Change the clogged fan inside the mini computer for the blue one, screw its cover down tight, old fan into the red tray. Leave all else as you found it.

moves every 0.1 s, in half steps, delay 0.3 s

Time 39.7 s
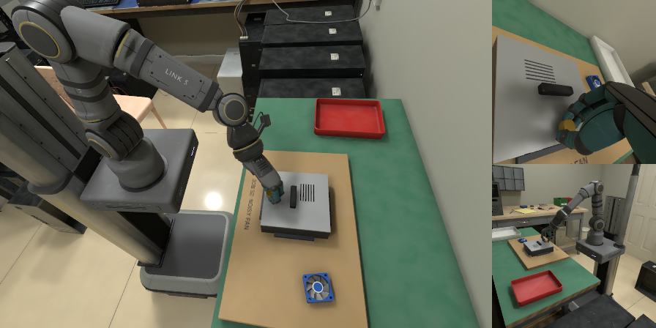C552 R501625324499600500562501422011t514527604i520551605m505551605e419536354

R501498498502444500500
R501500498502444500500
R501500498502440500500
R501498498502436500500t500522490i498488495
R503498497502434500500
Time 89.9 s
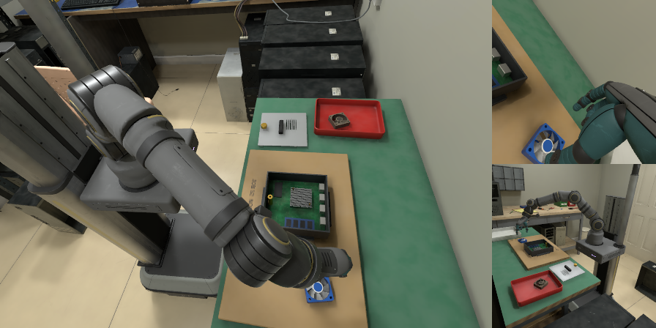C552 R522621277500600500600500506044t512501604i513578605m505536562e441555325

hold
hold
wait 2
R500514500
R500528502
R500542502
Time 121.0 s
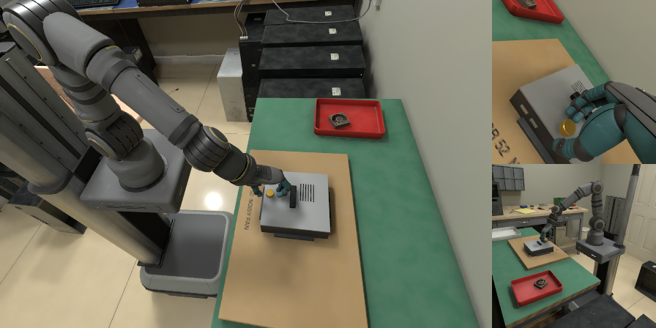C552 R501625324499600500599501513032t513517604i520562606m505562605e417536352

R500500498502356501500
R500500498502356501500
R500500498500356502500
R500502498500358500500
R500502498500358500500
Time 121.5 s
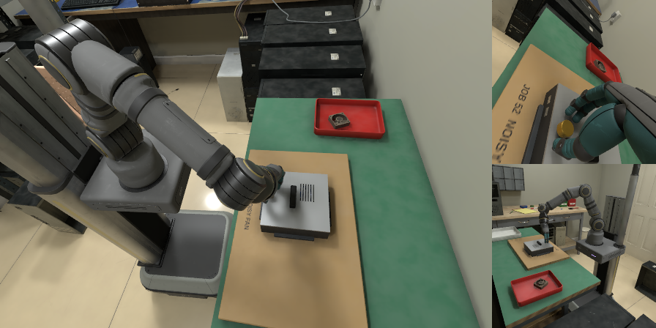C552 R501625324500600500545500589032t513517604i520562606m505562605e432543339

R500502500500358502500
R500500500499358502500i500499500m500499500
R500500500499380502500t500505501i500494500m500495500
R500498500498416500500
R500498500498454500500t500505500i500494500m500495500
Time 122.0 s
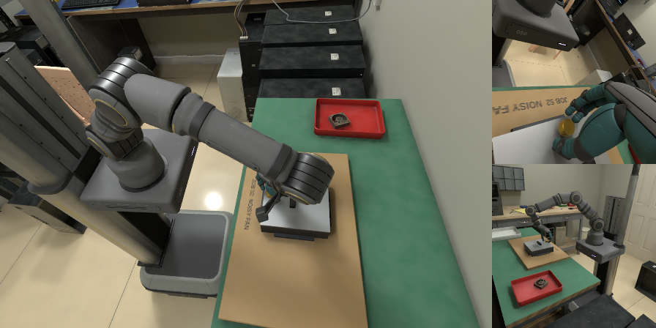C552 R501625323500600500448500586032t513517604i520562606m505562605e447556332

Rt500506500i500494500m500495500
R500500500t500505500i500494500m500495500
R500500500500498500500t500504500i500494500m500495500
Rt500505500i499493500m500495500
Rt500502499i499498499m500499499
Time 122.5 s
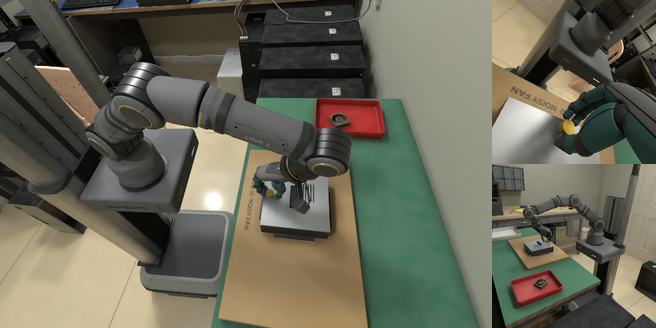C552 R501625323500600500415500552019t513523605i520554606m505555605e452560334

R502500500500510500500t501512496i498494497m500495497
R502502500500550500500t502522491i498489495m499491495
R500500500500592500500t503527488i497486494m499488494
R500500500500624500500
R500498500500638500500t503525489
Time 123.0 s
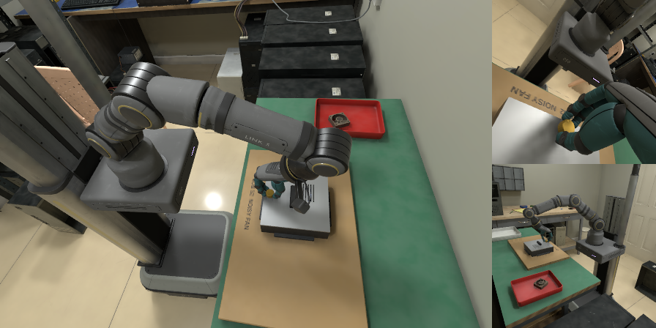C552 R501625324500600500416500554013t513526604i520551606m506552605e452560334

R500498500500642500500t502521492i498487496m500491497
R500498500502644500500t501519493i499489496m500492497
R500498500502644500500t502521491i499487495m500491496
R502498500502644500500t502524490i498486495m500490495
R502498500500644500500t502526489m500489495
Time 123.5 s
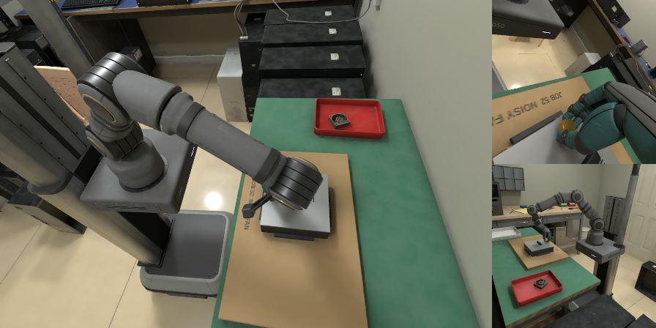C552 R501625323500600499486501599011t513527604i520551606m505551605e444553332

R500498500500642500500t503526489
R500500500500642500500
R500500500500638500500
R500500500498622499500
R500500500498602500500
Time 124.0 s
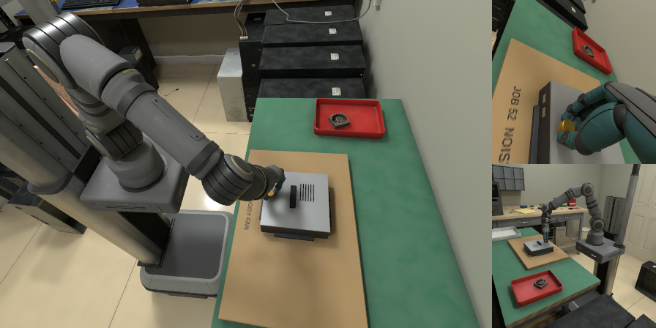C552 R501625324499600500577500564011t512526604i521550605m506551605e428541341

R500500500498586500500
R500500500500576500500
R500500500498566499500
R502500500498560499500
R502500500498556500500
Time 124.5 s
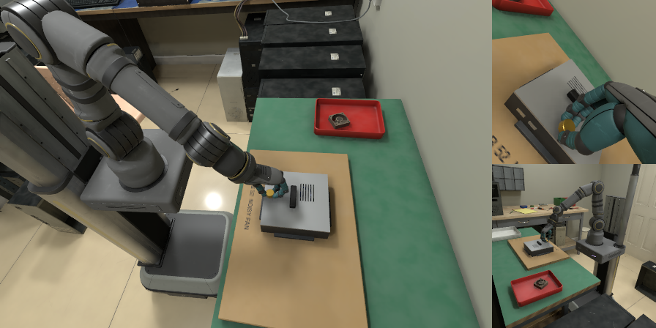C552 R501625324499600500599501489011t512527604i521550606m506552605e416536352

R502500500500554500500
R502500500499562502500t505525489i496486494
R502500500498576500500
R501500498496592501500
R501498498496610501500
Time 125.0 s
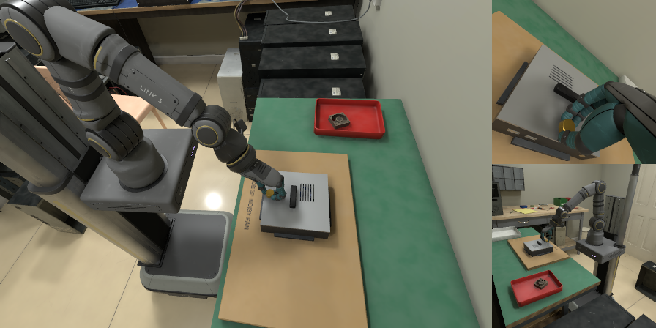C552 R501625324500600501586501449011t512527604i521550606m506552605e414536355

R503498497496626501500
R503498497496636501500
R501500498496642501500
R501500498497642503500
R501500498499644502500
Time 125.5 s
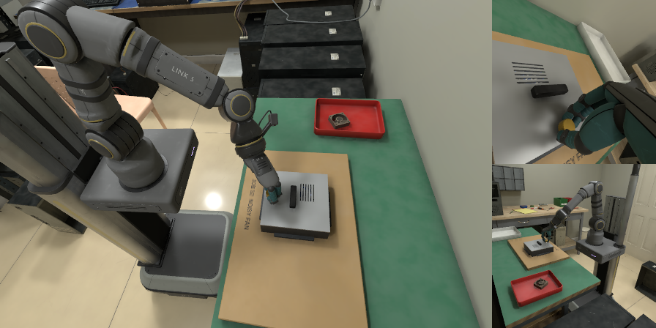C552 R501625324500600502532501405011t513527604i520551606m506551605e421537354

R501500498499644502500
R501500498499644502500
R501500498499642502500
R501500498500642502500t503523491i498487495m499490495
R500498498500616502500t501511497i499494498m499495498
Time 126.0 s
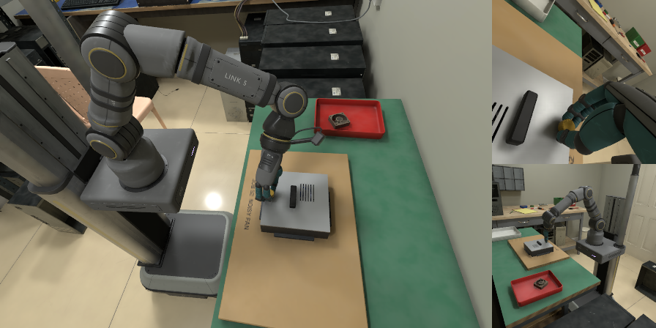C552 R501625324501600500437501423011t513527604i519551606m506551605e441545350

R500498498500580502500t500499500i500501500m500501500
R500498498500542502500t500499500
R502500500500518502500t500499500i500502500m501502500
Rt500499500i500502500m500502500
Rt500497500i499504500m500504500
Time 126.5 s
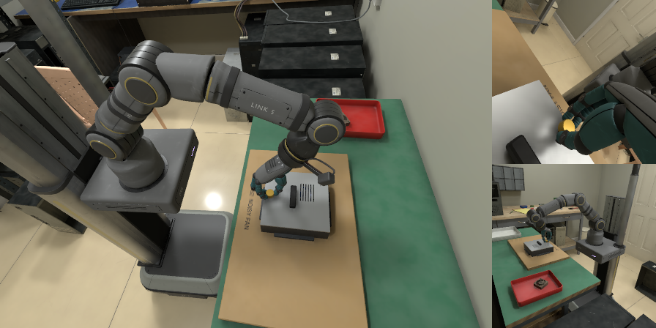C552 R501625324500600500400500493014t513525605i520552606m506552605e453556345

Rt500491500i500510500m500510500
R500498498t500493500i500508499m500508500
Ri501505499m500505500
hold
hold
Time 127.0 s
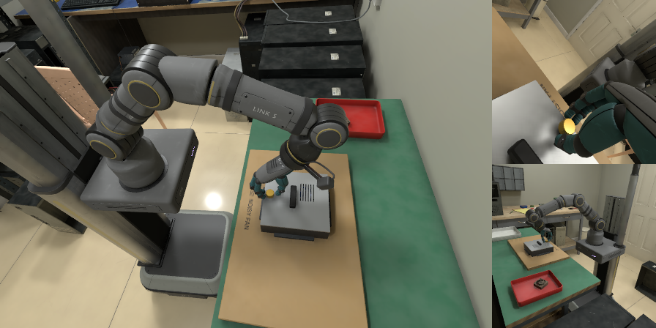C552 R501625324500600500400500498027t513520605i519559606m506559605e454557344

R500500498
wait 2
R500498498500456500500
R500498498500410500500e470466520
R498498500500374500500
R500498500500360500500
R500498500500358500500
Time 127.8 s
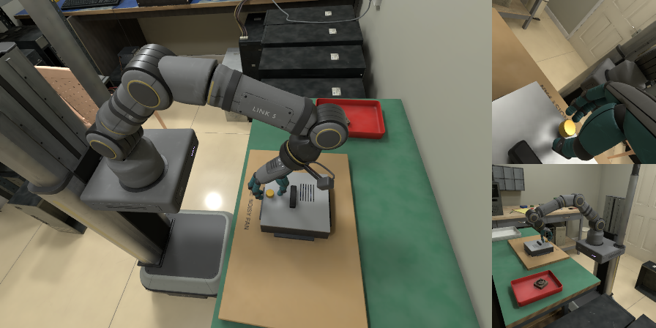C552 R501625323500600500400500494032t513517605i520562605m506562605e454557344

R500498500500356500500
R500498500500356500500
R500498500498356500500
R500498500500358500500
R498500500500358500500
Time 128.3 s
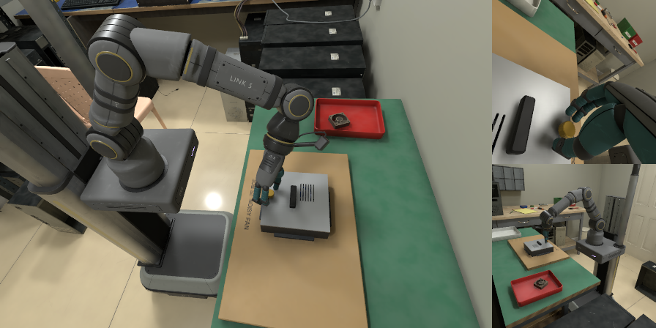C552 R501625323500600501445500416032t513517605i520562605m506562605e442546350

R498500500500364500500
R498500500500370500500
R500498500502390500500
R501498498501412498500
R503496495501432498500
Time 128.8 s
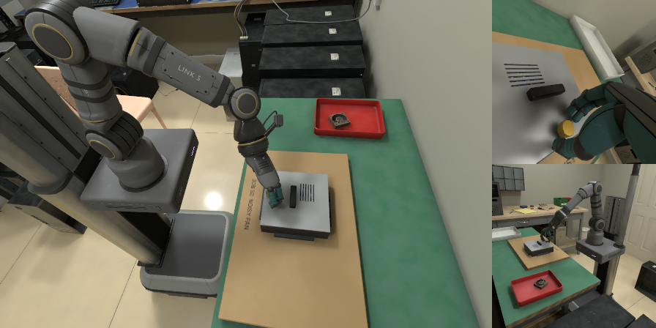C552 R501625323499600500542501409032t513517605i520562605m506562605e421537354

R503498495500440498500
R501498496500444498500
R501500496500442498500
R501500498500438498500
R504498499500434500500
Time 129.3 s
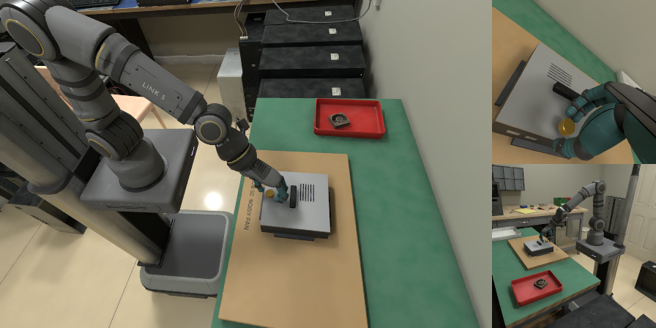C552 R500625324499600500588501452032t513517605i520562605m506562605e414536355

R504496501500432498500
R504498501501424498500
R504498499501402498500
R504500499502378500500
R501498498502364500500
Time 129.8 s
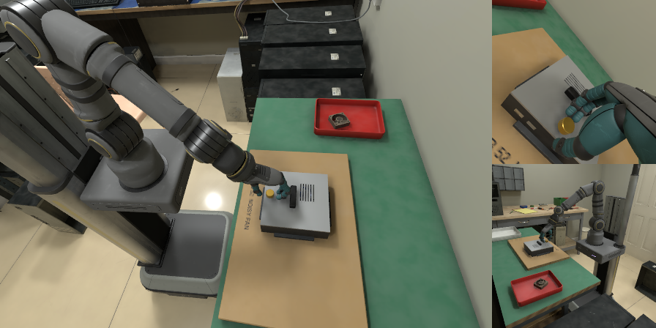C552 R500625323499600500600501493032t513517605i520562605m506562605e416536353

R500500498502358500500
R500500498500356500500
R500502498500356500500
R500502498500356500500
R500502498500356502500
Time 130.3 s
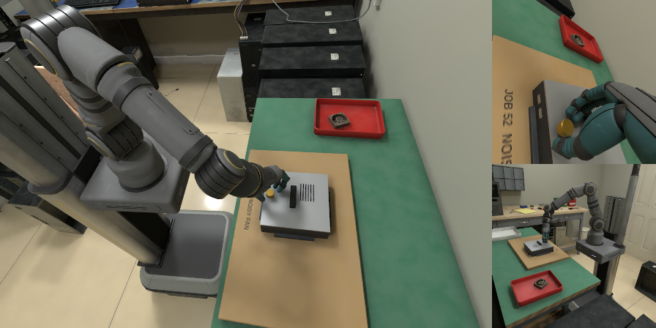C552 R501625323500600500574500567032t513517605i520562605m506562605e428540343

R500500500500356502500
R500500500500358502500
R500500500500358502500
R500500500500372502500t500505500i500497500m499496500
R500498500499404502500i500496500m499495500
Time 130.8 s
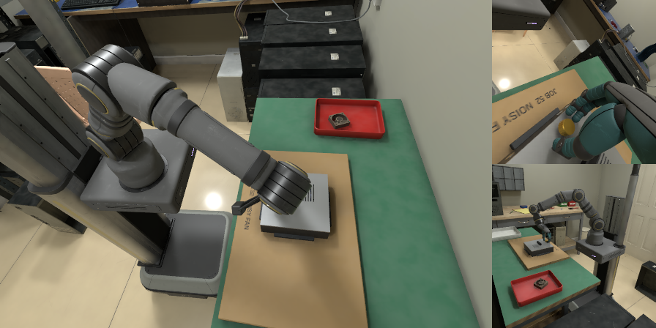C552 R501625323501600500482500598032t513517605i520562605m506562605e444552333

R500498500498442500500t500505500
Rt500505500i500496500m500495500
R500500500t500504500i500496500m500495500
Rt500504500m500495500
Rt500504500i500496500m500495500
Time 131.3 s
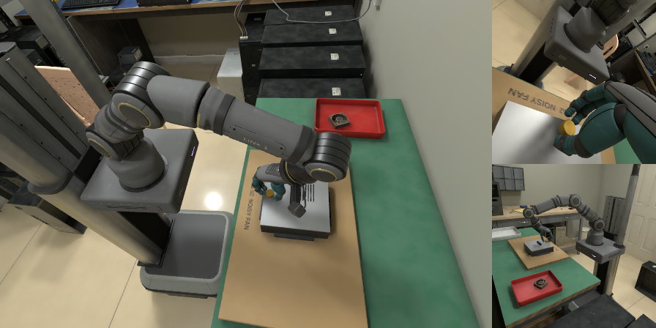C552 R501625323500600500417500555024t513521605i520559605m505558605e452560335

Rt499500500i500496500m500499500
hold
Ri500496500m500501499
Ri500496501
R502502501t500502500i500499501m500499500
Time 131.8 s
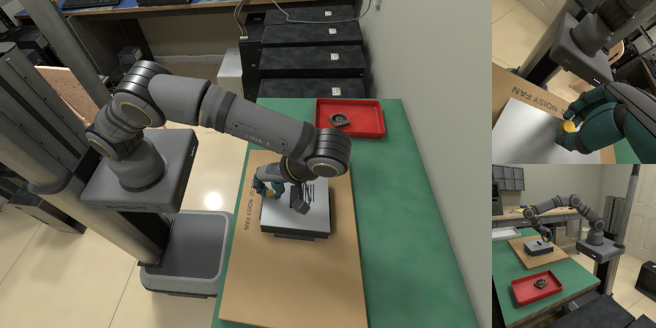C552 R501625323500600500414500552016t513525605i520553605m505553606e453560335

Rt501509498i499498499m500496499
Rt501514496i498495497m500493498
Rt501515495i498493497m500493497
Rt501517494i498492497m500492497
Rt501519493i499491496m499490496
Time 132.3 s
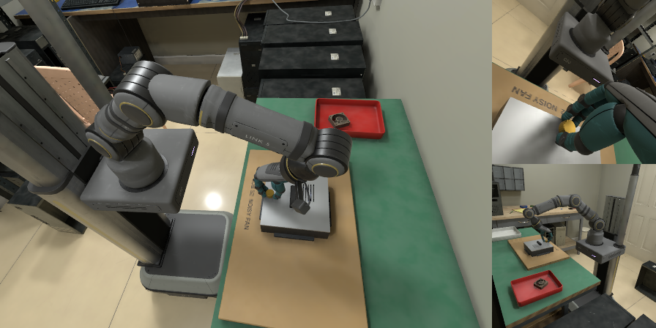C552 R501625323500600500415500552014t513525605i520551606m505554605e453560335

R500500502500502500500t502522491i498489496m499489495
R500500502500536500500t502524489i498488495m499487494
R500500502500580500500
R500498502500618500500
R500498502500636500500t501523490
R500498502502642500500t500518493i498491497m500490496
R502498501502642500500i498492497m500491496
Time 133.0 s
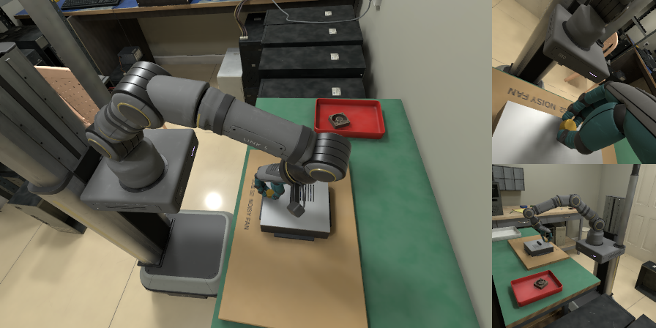C552 R501625323500600499424500565011t514528604i520551605m505552605e452559334

R502498501502644500500t500520492i498491497m500490496
R502498500500644500500t500523490i498489496m500489495
R502498500500644500500t501524490m500488495
R502498500500642500500
R502498500500642500500t501524490
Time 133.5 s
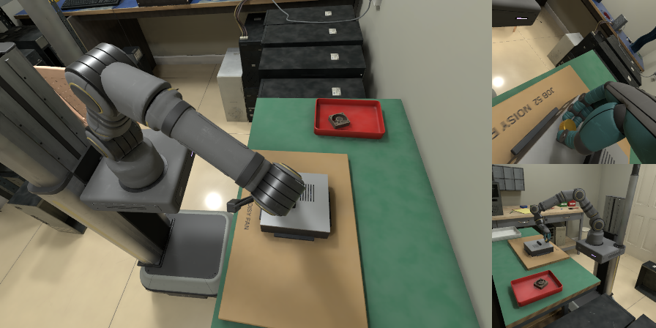C552 R501625323500600500511500599012t514527604i520551605m505552605e439549334

R501500498500642500500
R501500498500628498500
R501500496498608499500
R501500496498590500500
R501500496498580500500
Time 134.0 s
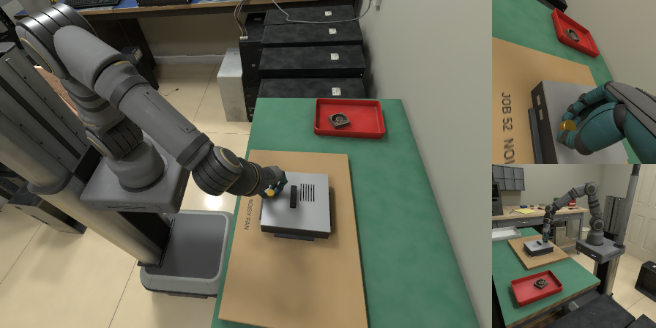C552 R501625324499600500590501544011t513527604i520550605m506552605e423538346

R501500496500570500500
R501500496500562498500m498486493
R501500498500556498500
R501500498500556500500
R501500498500558500500
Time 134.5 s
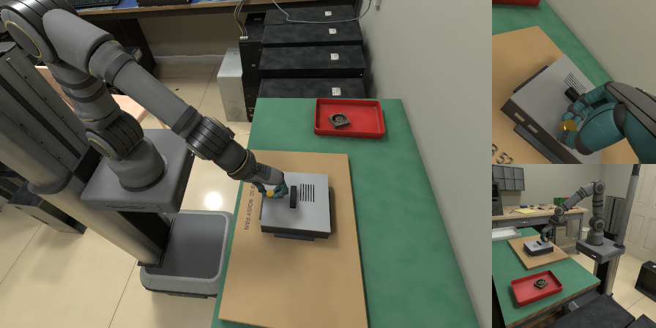C552 R501625324499600500598501478011t513528604i520551605m506553605e415536354

R499500496500572500500t501521492i499491497m500488495
R501498496498588500500t501523490i499490496m500487494
R501498496498606500500
R501498496498622499500
R501498496498634499500
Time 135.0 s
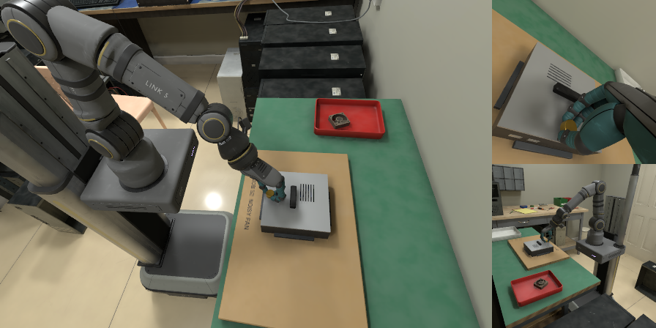C552 R501625324499600501581501441011t513528604i520551605m504553605e415536355

R499498496498640499500
R499498496498644500500
R500498498498644500500
R498500499500644500500
R498500499500644500500
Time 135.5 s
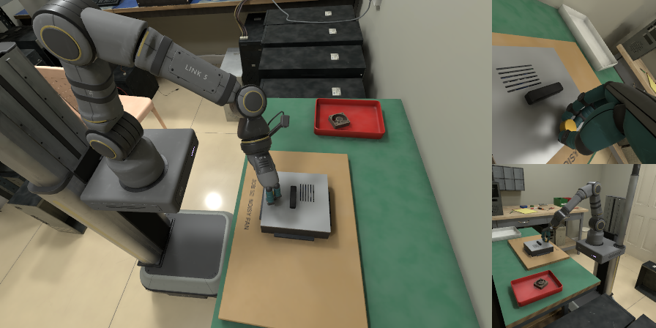C552 R501625324500600501511500401010t511528604i521550605m504553605e428539353

R498500499500644500500e580564467
R498498500500644502500
R496498501502630501500t502515495i498495498m500492496
R496498501502594501500t500502500i500499500m500498500
R499498502502556500500t500499500i500501500m500501500
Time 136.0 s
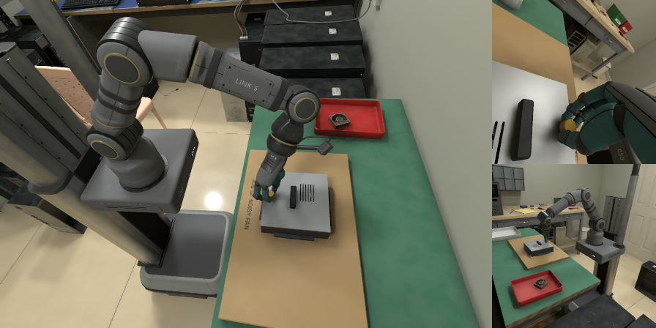C552 R501625323501600499421500438010t511528604i521550605m504552605e447550350

R499498502502526500500t500499500i500501500m500502500
Rt500499499i500502500m500503500
R500500500t500499500i500502500m500503500
Rt500493500i500508500m500507500
R500500500500500500500t501491500i499509500
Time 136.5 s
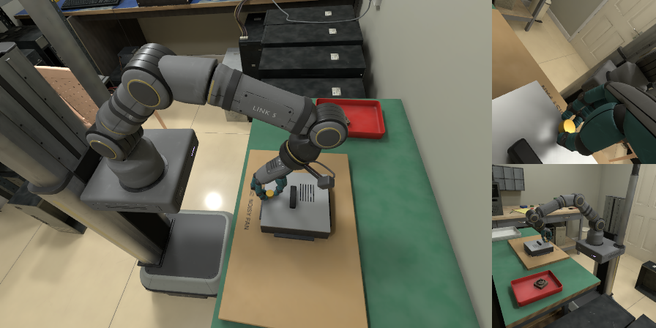C552 R501625323500600500400500497015t512525604i522552605m504553605e454557344

Rt501493500m501505500
Rt501497500i499503500
R500500498500498500500
R500500498500464500500
R500500498500420500500
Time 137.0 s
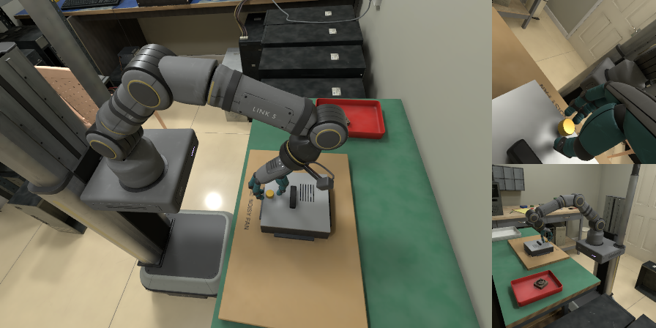C552 R501625324500600500400500498031t512517604i521561605m505561605e454557344

R500498500500382500500
R500498500500364500500
R500498500500358500500
R500498500500356500500
R500498502500356500500
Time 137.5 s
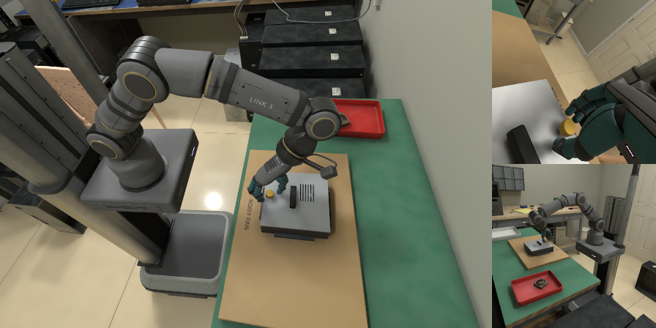C552 R501625323500600500406500466032t513517604i520561605m505562605e451554347

R500498500500356500500
R500498500500356500500
R500498500500358500500
R498500500500360500500
R499500502502364500500
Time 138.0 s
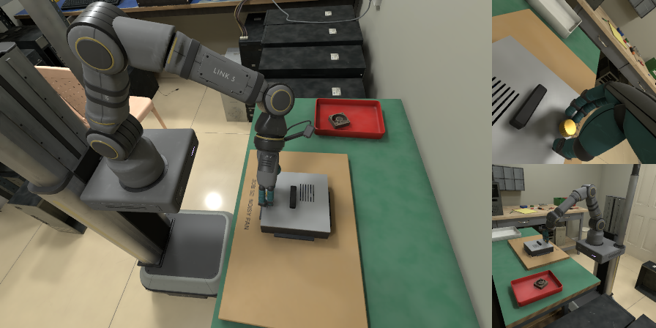C552 R501625323500600500479500402032t513517604i520561605m505562605e435542353

R498500500501382498500
R501498498501408498500
R503496495499430496500
R503496495500442498500
R501498496500444498500
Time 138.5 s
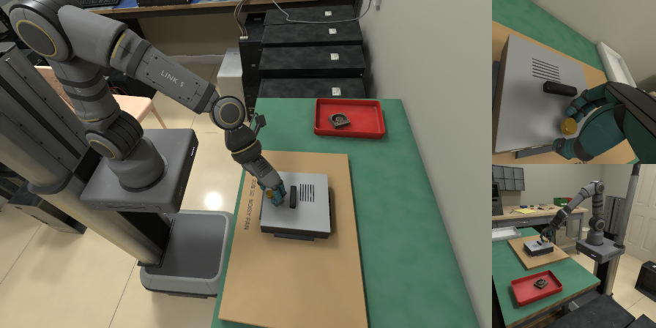C552 R500626324498600501569502428032t513517604i520561605m505562605e417536355

R501500498500444500500
R501500498500440500500
R504498499500438500500
R504496499500434498500
R504498499501430498500
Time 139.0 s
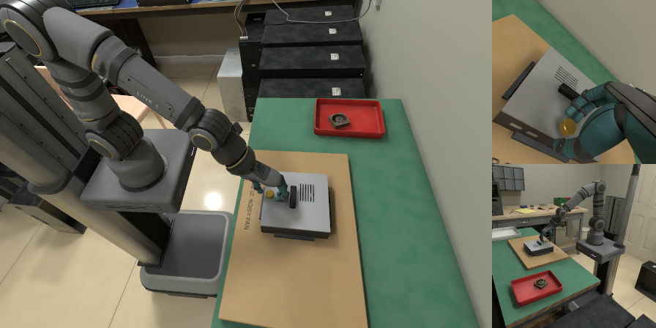C552 R500625324499600500594501465032t513517604i520561605m505562605e414536355

R504498499501410498500
R504500499501386498500
R504498499501366498500e568528435
R501500498502358500500
R500500498500356500500
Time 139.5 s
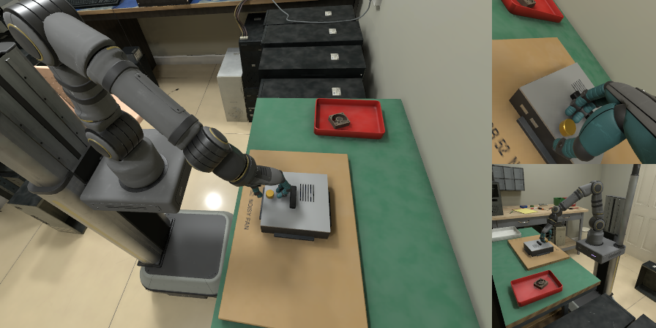C552 R501625324499600500599501512032t513517604i520561605m505562605e418537351

R498500499500356500500
R498500499500356500500
R500502498500356502500
R500502498500358502500
R500502500500358502500
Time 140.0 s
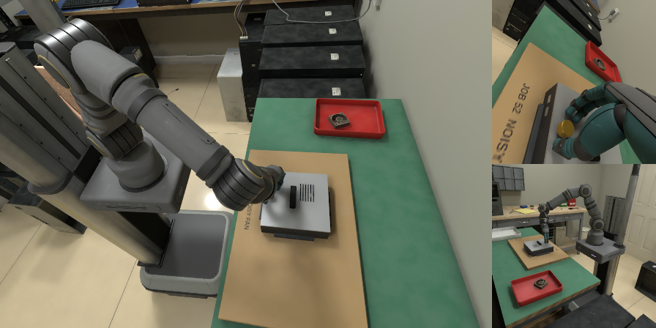C552 R501625324500600499547500588032t513517604i520561605m505562605e433544338

R500500500500358502500
R500500500499364502500t500503500i500498500m500498500
R502498500499394502500t500505500i500496500m500496500
R502498501498430500500t500505500i500496500m500496500
Rt500505500i500496500m500496500
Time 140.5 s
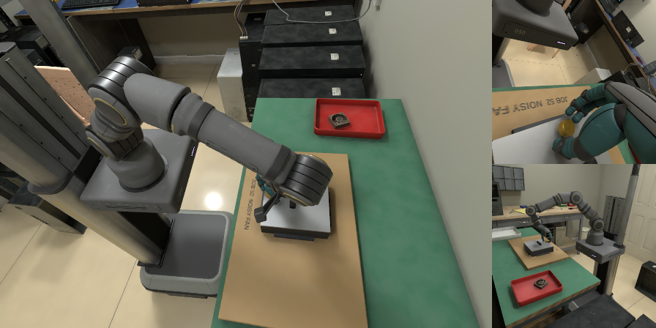C552 R501625323501600500450500587032t513517604i520561605m505562605e448556332

R500500500500486500500t500504500i500496500m500496500
Rt500504500i500496500m500496500
Rt500503500i500496500m500496500
Rt500504500i500496500m500496500
Rt500499500i500496500m500496500
